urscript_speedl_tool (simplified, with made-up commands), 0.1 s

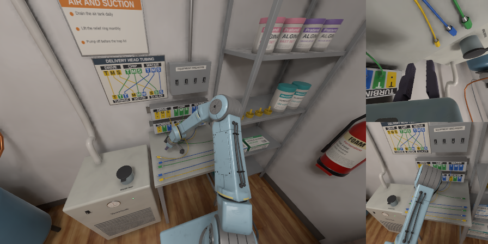R -111 639 567, -45 88 15, -32 -1 -95, 22. Camera 735, 0 59 81, 100 0 0

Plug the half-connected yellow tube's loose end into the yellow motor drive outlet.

speedl(in_tool([-0.047, 0.083, 0.124, -0.37, -0.19, -0.62]), a=5)
rq_move(175)
